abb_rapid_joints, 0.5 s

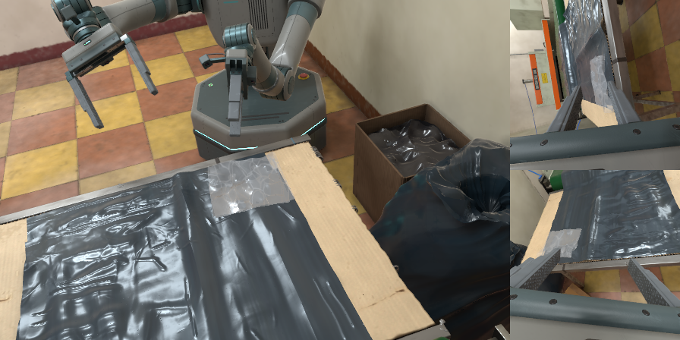R joints 98 28 -59 52 -98 71 -162, 913 -236 793, 66 42 -62, 23 -90 -37, 128. L joints 60 -20 -10 83 162 76 -74, 885 -14 705, 94 -7 -34, -35 -8 -93, 49. Torso joints 200. Camera 1804 90 1327, -77 -6 -64, 0 100 -10
T_ROB_R: MoveAbsJ [98.2,28.4,-58.7,52.3,-97.8,70.6,-162.2], vmax, fine, tool0;
T_ROB_R: g_MoveTo 128.0;
T_ROB_L: MoveAbsJ [59.9,-20.4,-10.0,82.5,161.8,75.5,-74.1], vmax, fine, tool0;
T_ROB_L: g_MoveTo 48.9;
Set_torso [200.0];

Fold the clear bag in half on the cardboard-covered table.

T_ROB_L: MoveAbsJ [61.1,-19.3,-16.0,97.1,162.7,92.3,-72.6], vmax, fine, tool0;
T_ROB_L: g_MoveTo 69.8;
